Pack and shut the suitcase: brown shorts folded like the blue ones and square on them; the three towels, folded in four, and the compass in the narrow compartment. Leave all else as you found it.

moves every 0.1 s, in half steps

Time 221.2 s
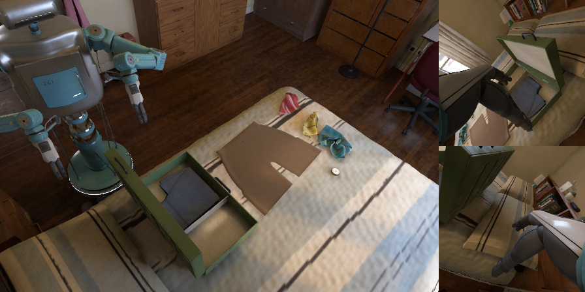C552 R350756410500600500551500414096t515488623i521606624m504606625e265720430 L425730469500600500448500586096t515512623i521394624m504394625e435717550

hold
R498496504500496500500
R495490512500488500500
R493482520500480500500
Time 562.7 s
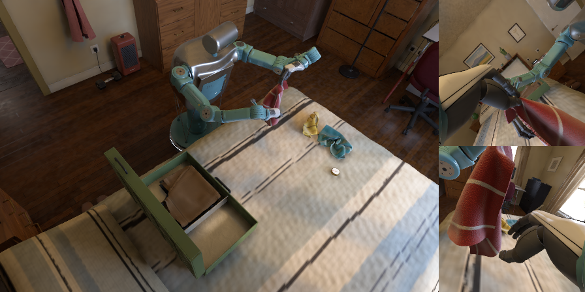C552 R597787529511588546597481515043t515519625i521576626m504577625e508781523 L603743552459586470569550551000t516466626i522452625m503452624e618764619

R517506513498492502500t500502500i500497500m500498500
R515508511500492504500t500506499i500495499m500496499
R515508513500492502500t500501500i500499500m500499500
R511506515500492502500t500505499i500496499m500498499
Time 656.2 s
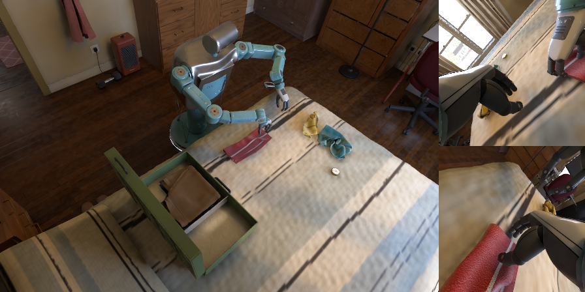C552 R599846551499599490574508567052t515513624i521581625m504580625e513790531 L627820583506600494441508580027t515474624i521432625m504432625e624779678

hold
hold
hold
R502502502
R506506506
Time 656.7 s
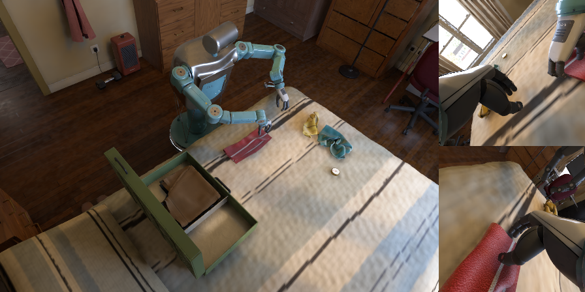C552 R599847551499599490574508567052t515513624i521581625m504580625e513791531 L627820584506600494441508580027t515474624i521432625m504432625e624779678

R510508508
R510512506
R506510504
R502508502
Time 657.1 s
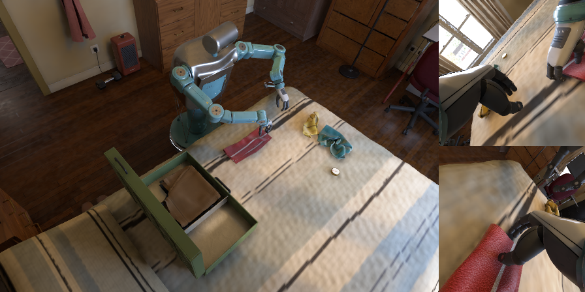C552 R601849553499599490574508567053t515513624i521581625m504580625e515792534 L627820584506600494441508580027t515474624i521432625m504432625e624780678

R500508500
R500506500
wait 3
Rt500502501
Ri499500501
Ri499501501
hold
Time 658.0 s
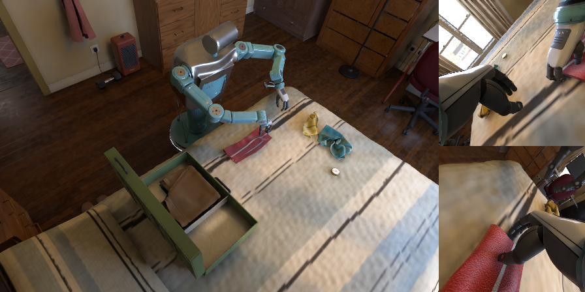C552 R601850553499599490574507567053t515512625i521579626m504580625e515792534 L626820584506600494441508580027t515474624i521432625m504432625e624780678

hold
Rt501505499i500495500m500495500
hold
R500504498
Rt500505500i500494500m500496501
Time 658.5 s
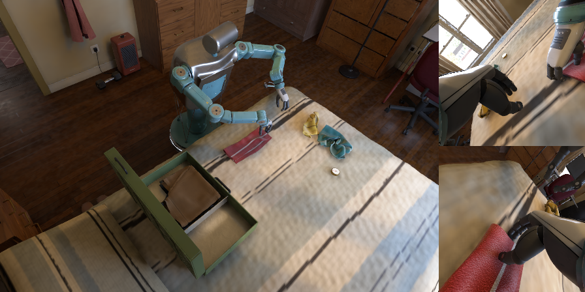C552 R601850553499599490574507567046t515515624i521576626m504576625e515792534 L627820584506600494441508580027t515474624i521432625m504432625e624780678

Ri500494499m500496500
Rt500505500i500493500m500495500
Rt500505500i500494500m500494500
Rt500505500i500495500
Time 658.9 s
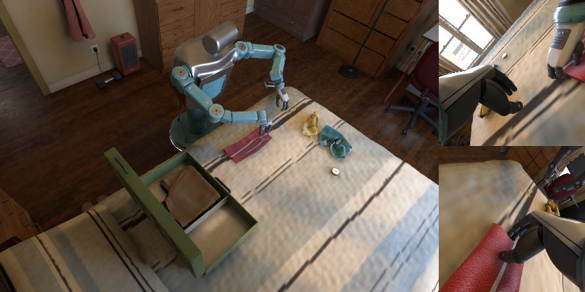C552 R601850553499599490574508567037t515517625i521569626m504569625e515792534 L627820584506600494441508580027t515474624i521432625m504432625e624780678

R500504500t500506500i500494500m500495500
Rt500506500i500494500m500494500
R500504500t500502500i500494500
Ri500494500m500495500
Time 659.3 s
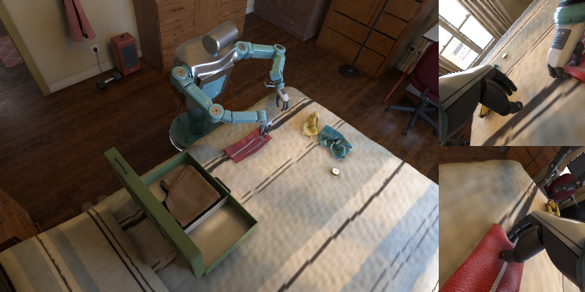C552 R601850553499599489574508567030t515518625i521562626m504563626e515792534 L627820584506600494441508580027t515474624i521432625m504432625e624779678

Ri500494500m500494500
R500506500i500494500m500494500
Ri500493499m500494499
Ri500493499m500494499
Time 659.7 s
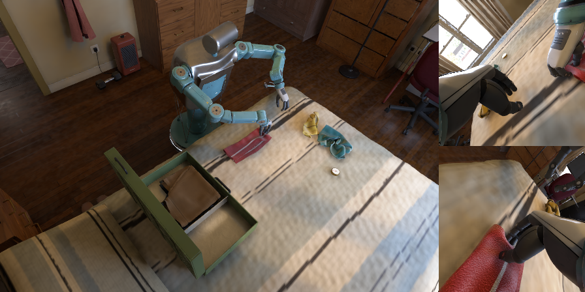C552 R601850553499599489574508567024t515517625i521556626m504557625e515792534 L627820584506600494441508580027t515474624i521432625m504432625e624779678

Ri500494500m500495500
Ri500495500m500496500
Ri500495499m500495500
Ri500495499m500495500
